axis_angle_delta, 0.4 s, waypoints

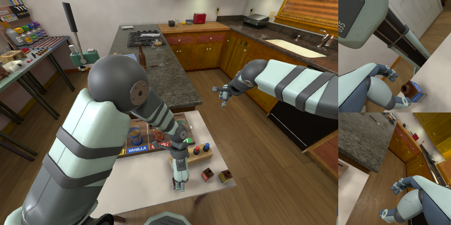R 637 -132 251, 0 1 -100, 100 1 0, 46, tips 12 10 104, 20 68 106, 6 68 106, -9 34 55. L 296 21 100, 0 0 -100, 93 38 0, 49, tips 13 -9 105, 20 -70 105, 5 -70 105, -8 -34 56. Base. Camera 134 17 640, 68 16 -71, 22 -98 0

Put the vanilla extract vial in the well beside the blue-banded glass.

right position: 0.0 0.0 0.0; thumb: 0.0 0.0 0.0; index: 0.0 0.1 0.0; middle: 0.0 0.0 0.0; ring: 0.0 0.0 0.0
left position: 0.0 0.0 -1.0; gripper: 4.9; thumb: 0.0 0.1 0.0; index: 0.0 0.0 0.0; middle: 0.0 0.0 0.0; ring: 0.0 0.0 0.0
base: 0.0 0.0 0.0
